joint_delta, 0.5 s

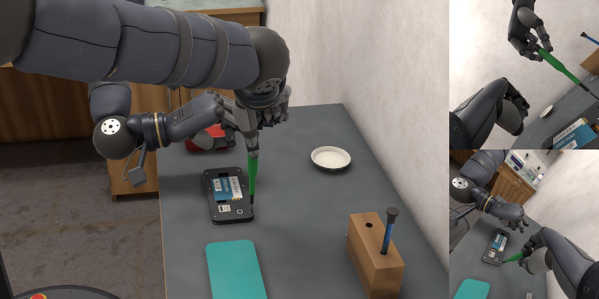R joints 69 48 -97 89 114 -42 -71, 498 -155 1019, 6 5 -100, -2 100 5, 1, tips 13 38 124, 15 62 125, 7 45 62, -10 43 56, -21 40 52. L joints 21 -2 -84 60 -76 -89 106, 490 -36 961, 83 26 -49, -51 2 -86, 0, tips 21 -44 81, 17 -48 124, 6 -44 74, -10 -40 66, -23 -38 60. Torso joints 921. Base. Camera 509 -868 1489, -6 83 -56, 100 7 -1

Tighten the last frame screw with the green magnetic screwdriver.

R500491516484517452451499t503518493i503480493m500500501r499499500l501500500 Lt500500500i500500501m500500501r500500500l500500500 B500500500
